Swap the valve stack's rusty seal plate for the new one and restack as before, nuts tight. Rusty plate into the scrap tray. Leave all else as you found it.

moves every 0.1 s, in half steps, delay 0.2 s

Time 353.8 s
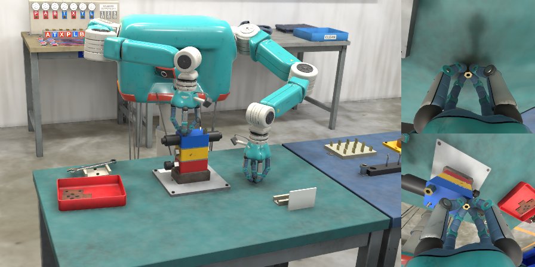C520 R495633620499600500402499517007t500487624i509500623m500507622r489500623e427577645 L552675630500600500484500599009t500512623i512500623m500489624r488500623e593606687

R508500497498624499500i484495490r517495490 Li482500489m500517489
R506500496498624499500i483495490r517495490 Lr518500489
R506500496498624499500i483495490r517495491e504490502
R504500495498624499500i483495490r516495491
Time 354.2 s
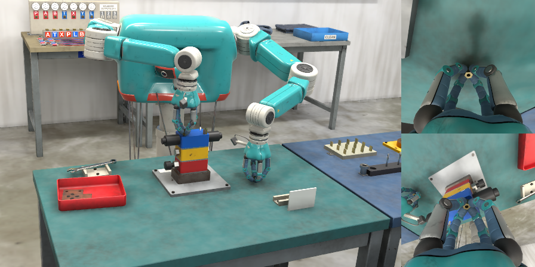C520 R495633621499600501452499588007t500487624i509500623m500507622r489500623e427576645 L552675630500600500484500599008t500511623i511500623m500490622r489500623e593606687

R503500495497624501500i483495490r516495491
R501500494497624501500i483495490r516495491
R499500493498626499500i483495490r516495491
R498500495498626499500i483495490r516494491
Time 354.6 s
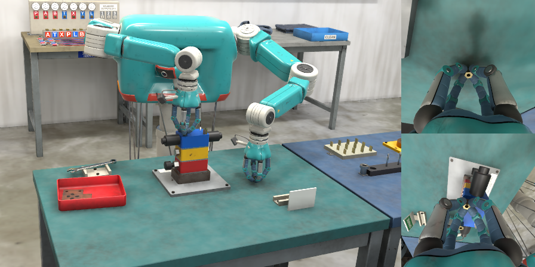C520 R496633621499600500538500593007t500487624i510500623m500507622r490500623e428574646 L553675630500600500484500599008t500511623i511500623m500490622r489500623e593607687

R495500496497626501500i483495490r516494491
R495500496499624502500i483494490r516494491
R495500497500598500500t500510495i491497496m500493497r508497496
R494498499500550500500t500499500i499500500m500499500r501500500
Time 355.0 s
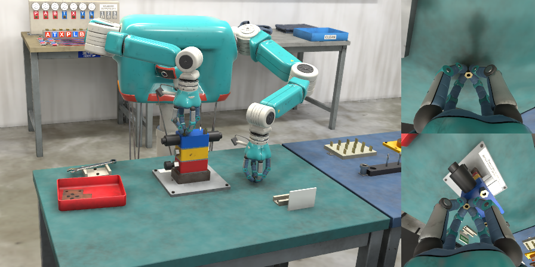C520 R497633621500600500596500528007t500487624i509500623m500507622r490500623e428573646 L553676629500600500484500599008t500511623i511500623m500490622r489500623e593606687

R494498499500488500500t500499500i501500500m500502500r499500500 Lt500486492i482501489m500517490r518501489
R493498501499430502500t500498500i503500500m500503500r497500500 Li482501489r518501489
R493500501500394500500t500497499i503500499m500504499r496500499 Li482501489r518501489
R496498500500380500500t500496500i505500499m500507500r494500500 Li482502489r518502489
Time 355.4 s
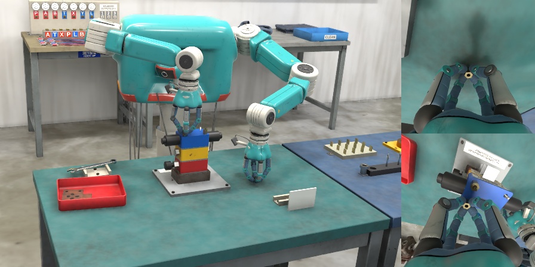C520 R497633620500600500600500510011t500485624i512500624m500509622r488500624e428573646 L553676629500600500484500599008t500511623i511500623m500490622r489500623e593606687

R499498502500378500500t500498499i505500499m500507500 Li482502489r518502489
R499496502500378500500i504500500m500506500r497500500 Li482502489r518502489
R501498503502376501500m500503500r499500500 Li482502489r518502489
R499498502502378501500m500501501 Li482502489r518502489
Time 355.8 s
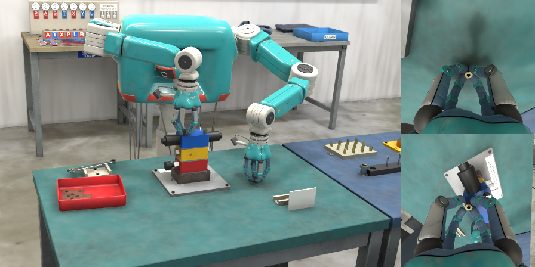C520 R496633620500600500557500582021t500482623i516500623m500516622r483500623e428574646 L553676629500600500484500599008t500511623i511500623m500490623r489500623e593606687

R501498503500378500500 Li482502489r518502489
R499496502500378500500 Li482502489r518502489
R499496502500378500500m500499500 Li482502489r518502489
R501498503500378500500 Li482502489r518502489
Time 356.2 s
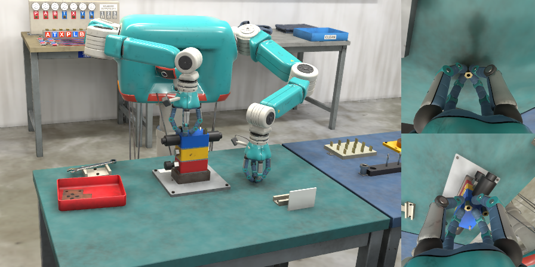C520 R496633620500600500471500596023t500482623i517500623m500518623r483500623e428576645 L553676629500600500484500599008t500511623i511500623m500490623r489500623e593606687

R501498503500378500500 Li482502489r518502489
R499498502502378501500 Li482502489r518502489
R499498502502378501500 Li482502489r518502489
R499498502501378498500 Li482503489r518503489
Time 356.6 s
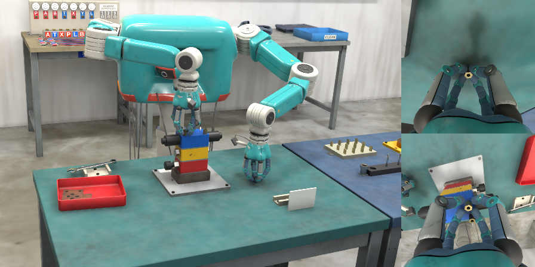C520 R496633620500600500407500537022t500482623i518500623m500518623r483500623e428577645 L553676629500600500484500599008t500511623i511500623m500490623r489500623e593606687

R499498502501378498500 Li482503489r518503489
R499498502500378500500 Li482503489m499516490r518503489
R501498503502378501500 Li482503489r518503489
R501496503502378501500 Li482503489r518503489
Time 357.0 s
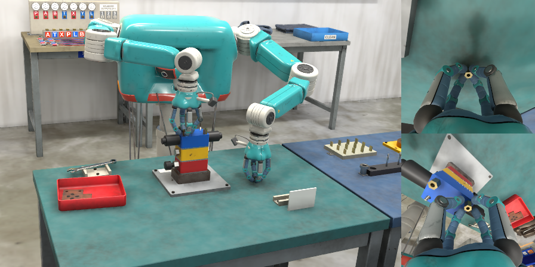C520 R496634620500600500413500451022t500482623i518500623m500518623r483500623e427578645 L553676629500600500484500599008t500511623i511500623m500490623r489500623e593606687

R499496502500378500500 Li482503489r518503489
R499498502500376500500 Li482503489r518503489
R499498502500378500500 Lt500486491i482503489m499516490r518503489
R499498502502378501500 Li482503489m499516490r518503489
